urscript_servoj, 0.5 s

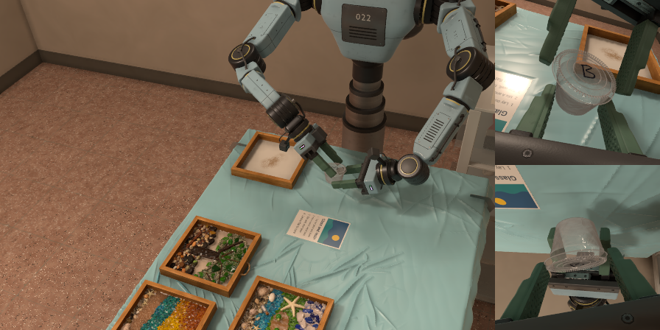R joints 68 17 -72 70 -82 53 -62, 559 53 118, 11 76 -64, -97 -6 -24, 66. L joints 90 22 -138 59 -151 -54 57, 560 69 81, 4 -92 -38, -100 -4 0, 48. Torso joints 200. Camera 1664 377 1124, -67 -36 -65, -41 91 -8
servoj([1.1889, 0.3030, -1.2524, 1.2157, -1.4262, 0.9185, -1.0754]) # right
rq_move(102) # right
servoj([1.5762, 0.3893, -2.4085, 1.0350, -2.6379, -0.9508, 0.9918]) # left
rq_move(143) # left
set_torso([0.200])

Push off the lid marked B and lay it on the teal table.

servoj([1.2220, 0.3462, -1.2415, 1.2500, -1.4144, 0.9486, -0.9914]) # right
rq_move(117) # right
servoj([1.5781, 0.4164, -2.4008, 1.0578, -2.6248, -0.9248, 0.9776]) # left
rq_move(156) # left
